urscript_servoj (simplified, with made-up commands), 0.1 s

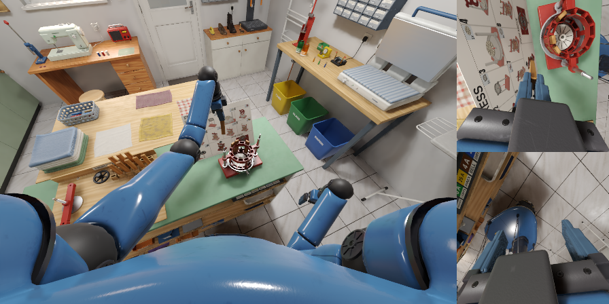R joints 40 -9 121 0 -112 -20, 300 -400 950, 0 0 -100, -34 -94 0, 94. L joints -12 54 62 13 -112 -71, 686 40 1152, 1 -21 -98, -100 -3 0, 9. Torso joints 790. Base. Camera 101 0 1704, 56 1 -83, 1 -100 0
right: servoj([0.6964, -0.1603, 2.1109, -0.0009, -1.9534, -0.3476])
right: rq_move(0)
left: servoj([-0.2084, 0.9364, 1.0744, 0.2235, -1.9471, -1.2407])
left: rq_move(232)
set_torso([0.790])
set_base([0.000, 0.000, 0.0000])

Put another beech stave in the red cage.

right: servoj([0.6968, -0.1611, 2.1119, -0.0002, -1.9534, -0.3478])
left: servoj([-0.3008, 0.9170, 1.0952, 0.2342, -1.8954, -1.2323])
left: rq_move(255)
set_base([0.000, 0.000, 0.0001])
